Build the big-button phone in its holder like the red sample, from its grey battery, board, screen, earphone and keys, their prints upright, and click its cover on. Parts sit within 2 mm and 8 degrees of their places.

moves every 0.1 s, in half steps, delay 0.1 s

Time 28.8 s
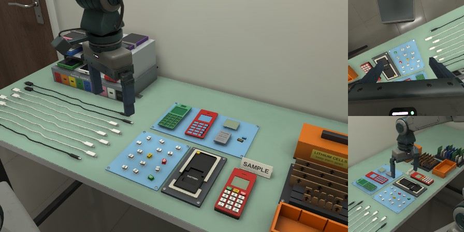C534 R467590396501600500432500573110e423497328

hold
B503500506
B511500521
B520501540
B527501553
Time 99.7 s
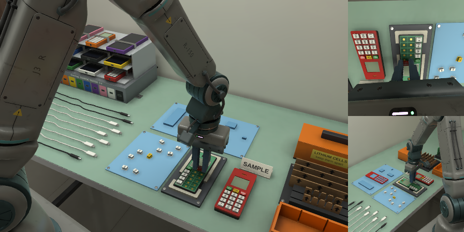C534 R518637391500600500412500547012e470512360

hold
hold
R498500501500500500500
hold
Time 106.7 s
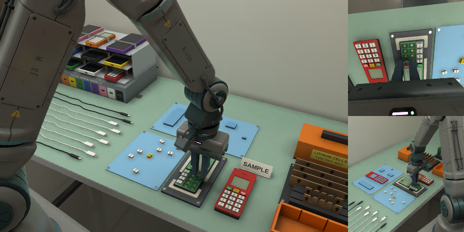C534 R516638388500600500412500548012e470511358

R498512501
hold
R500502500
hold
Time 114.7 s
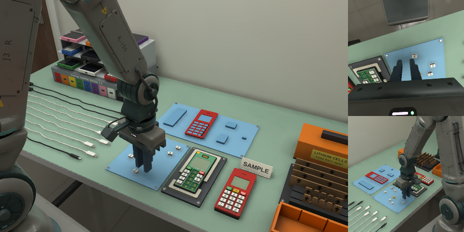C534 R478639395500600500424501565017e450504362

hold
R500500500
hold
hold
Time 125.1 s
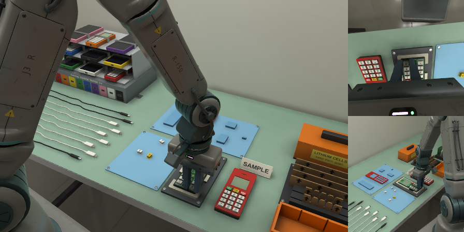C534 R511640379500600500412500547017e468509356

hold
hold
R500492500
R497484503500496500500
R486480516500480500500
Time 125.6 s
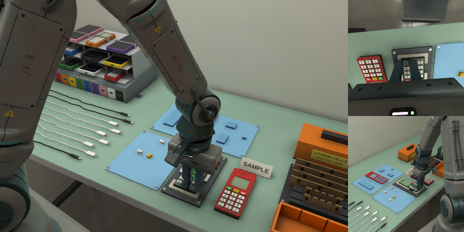C534 R511638380500600500411500547017e466508355

R473484531500458500500
R455490552500432500500
R444496567502412499500
R437498574502404499500
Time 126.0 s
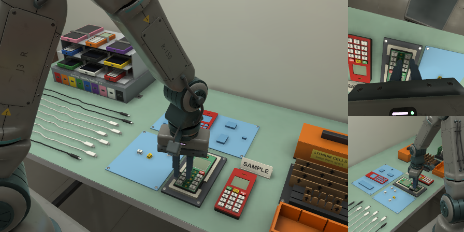C534 R503636390500600500400500501017e463507356

R437500572500402500500
R437506572501402502500
R439512571501406502500
R453520558500426500500
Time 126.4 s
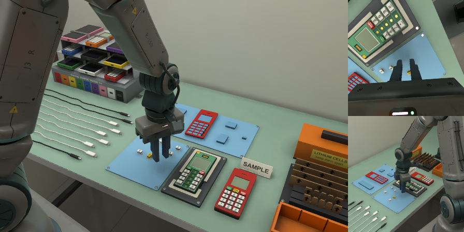C534 R489637406500600500425500433017e463508361

R468524539502448499500
R483518519503474501500
R493506505501492502500
hold
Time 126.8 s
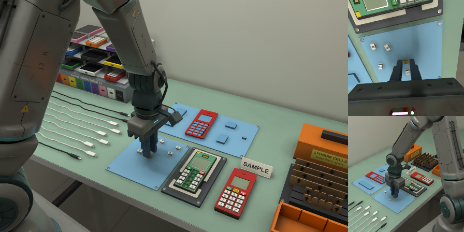C534 R484641411500600500444500417017e465511364

hold
R502500499
hold
hold
R500504500500502500500
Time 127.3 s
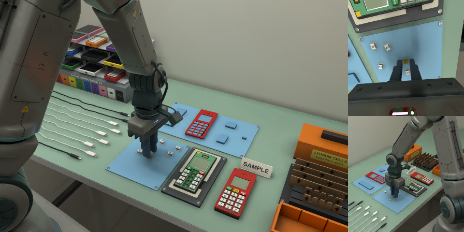C534 R485641411499600500444500417017e465511364

R500508500
R500510500500502500500
R500510500
hold
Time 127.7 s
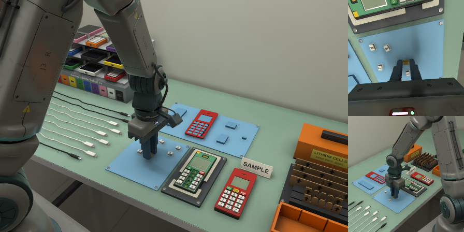C534 R485642411499600500443500418017e466511366

hold
R502500499500500500493
hold
R500500500
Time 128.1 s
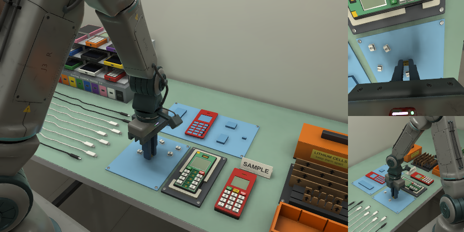C534 R485643411499600500443500418012e466512366

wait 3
R500492500
R504480499499504498500
R516464490499520498500
R530458483500542500500
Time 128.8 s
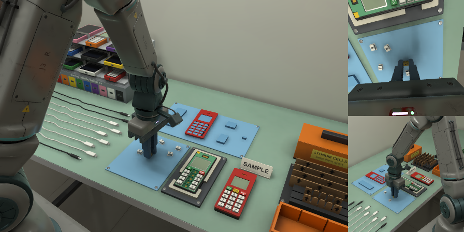C534 R485640411500600500440500420012e463509363

R549472470500568500500
R561490463500588500500
R569498460500596500500
R570500458500596500500
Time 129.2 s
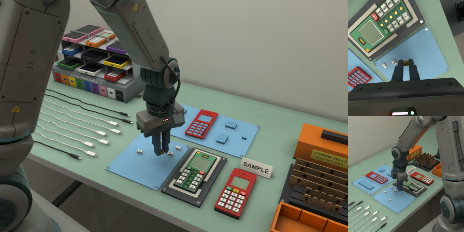C534 R496635404500600500407500463012e463508360

R568502458498596501500
R565502462498594501500
R552506468500574500500
R536510476499550498500
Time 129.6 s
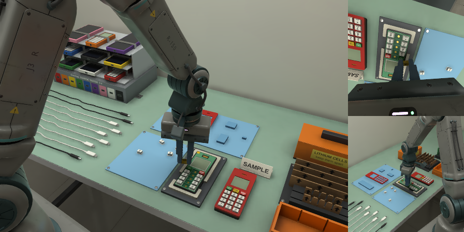C534 R511635395499600500405499532012e466510360

R519510489499526498500
R506504498
hold
R500498500500500500500
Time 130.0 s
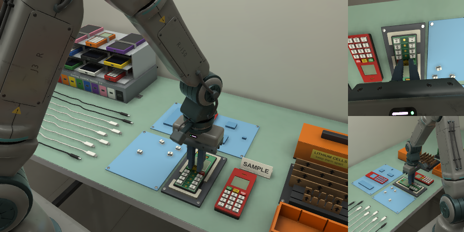C534 R514637393500600500412500548012e468511361

R500500500
hold
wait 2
R500508500
R498514501
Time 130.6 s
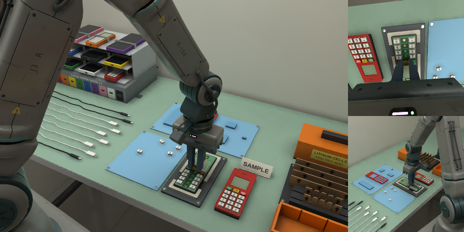C534 R514637393500600500412500548012e468511361

R499512503
R501506502
hold
hold
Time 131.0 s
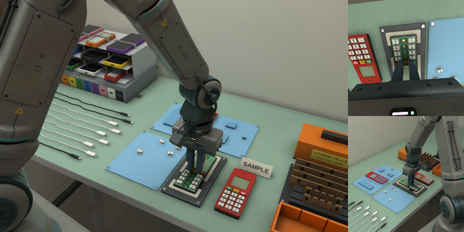C534 R514639393500600500412500548012e469512362

hold
R500500500500500500505
hold
hold
hold
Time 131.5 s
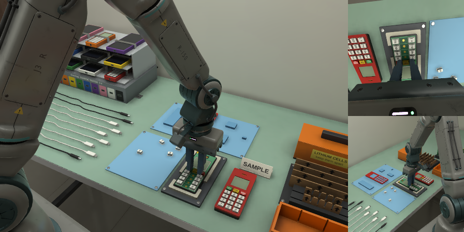C534 R514639393500600500412500548017e469512362

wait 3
R500492500
R498486501500496500500
R495484508500480500500
R489488517500460500500
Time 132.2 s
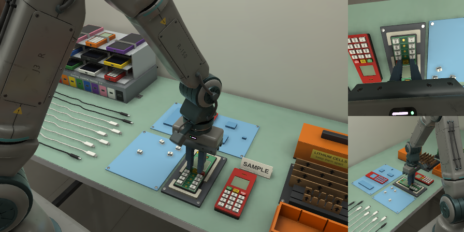C534 R514637394500600500411500545017e468511361

R482494528500434500500
R478498533500414500500
R476500539500406500500
R474500539501406502500
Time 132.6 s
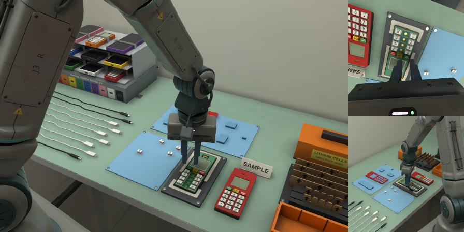C534 R510636400500600500400500493017e468511361

R476500539501406502500
R476500539502406499500
R476500539502406499500
R474498539500406500500
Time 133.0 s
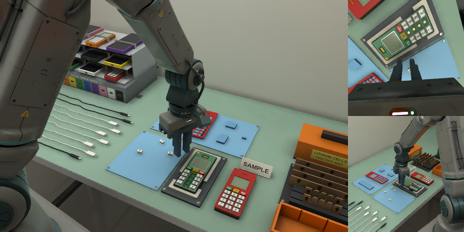C534 R504636409500600500429500429017e471512361

R476500539500406500500
R473500537503406501500
R475500537503406501500
R476500539500406500500
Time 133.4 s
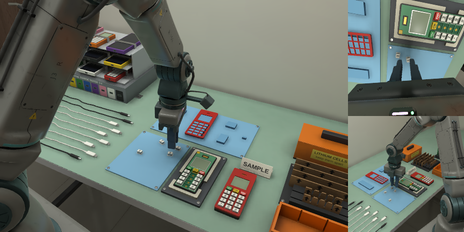C534 R499636417500600500493500400017e475515361

R474506539500404500500
R476512539503408501500
R483520530503428501500
R488524519500450500500
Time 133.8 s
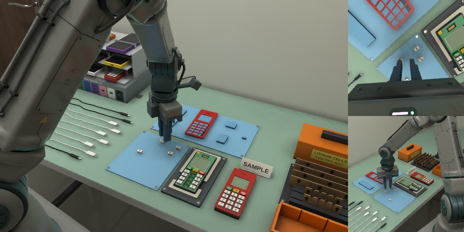C534 R494637425500600500558500419017e481520363

R491516510500474500500
R497506503
hold
hold
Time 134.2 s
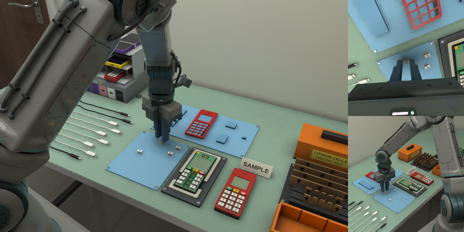C534 R493640427500600500571500429017e482521364

hold
R502502499
R502506499
R502510499
R500508500
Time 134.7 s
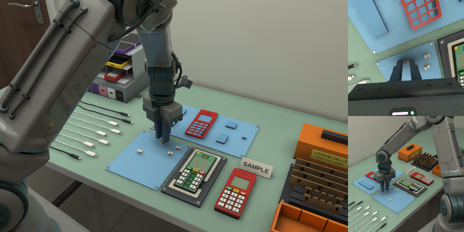C534 R493641427500600500571500429017e483522365

R500504500
hold
hold
R500500500500502500493
hold
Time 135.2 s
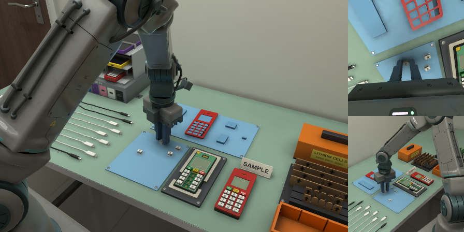C534 R493642427500600500570500429017e483522365

hold
hold
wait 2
R500500500500500500504
hold
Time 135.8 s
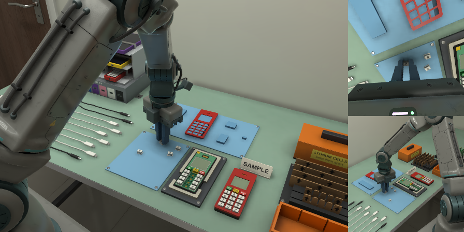C534 R493642427500600500570500428013e483522365

hold
R500502500
R500502500500498500494
R500502500
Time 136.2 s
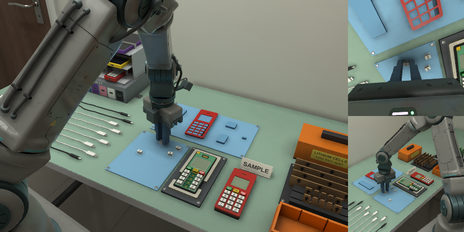C534 R493643427500600500570500429015e483522365

hold
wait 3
R500492500
R501480497500504500500
R505464490500520500500
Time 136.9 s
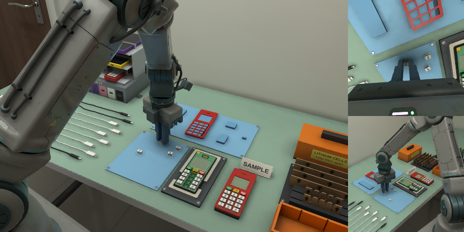C534 R493642427500600500570500429012e483521364

R510456481500542500500
R515470471500566500500
R520490461498584501500
R523500458498592501500
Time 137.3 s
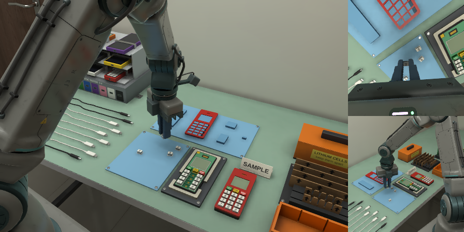C534 R495635422500600500539500408012e476516360

R523500458499594498500
R523500458499596498500
R523500458498596501500
R523502458498594501500
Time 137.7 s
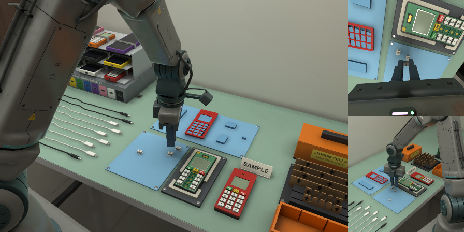C534 R500635413500600500468500405012e471512359

R523500458500594500500
R523500458500594500500
R523500458498594501500
R523500458498594501500
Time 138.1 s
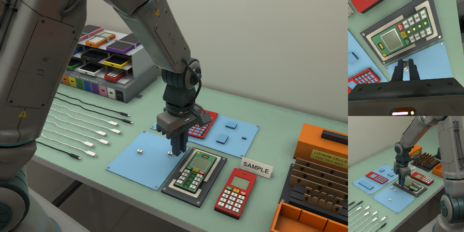C534 R505635403500600501414500449012e468510358

R521500458497594499500
R523500458497594499500
R522500460500590500500
R517506466500572500500
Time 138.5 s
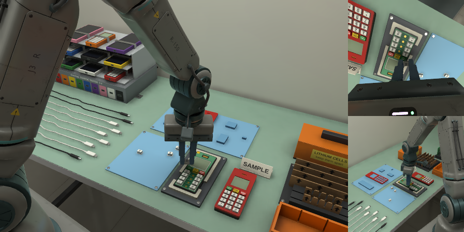C534 R510635394500600500402500518012e466509358

R511512477498550501500
R507510489500526500500
hold
hold
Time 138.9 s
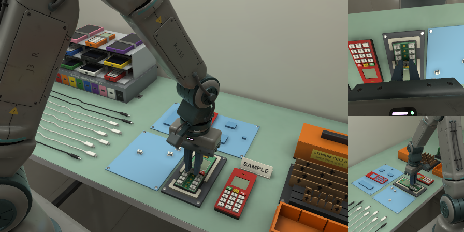C534 R512637390500600501412500548012e467510359

hold
hold
hold
R500506500
R500514500498498501500
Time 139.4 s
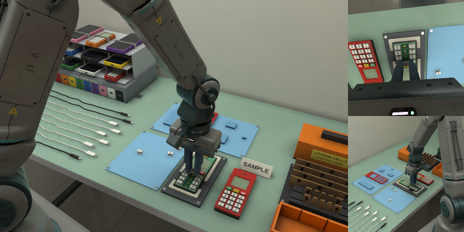C534 R512637390500600501412500548012e467510359

R500512500
R498508501500500500500
hold
R500500500
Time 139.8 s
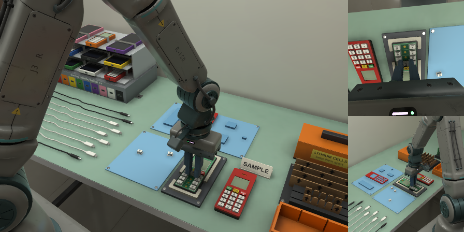C534 R512639390500600500412500547012e468511360

hold
hold
hold
R500500500500500500505
hold
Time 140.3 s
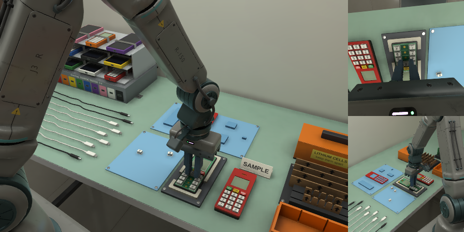C534 R512639390500600500412500547014e468511360

hold
hold
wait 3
R500492500
R496484501
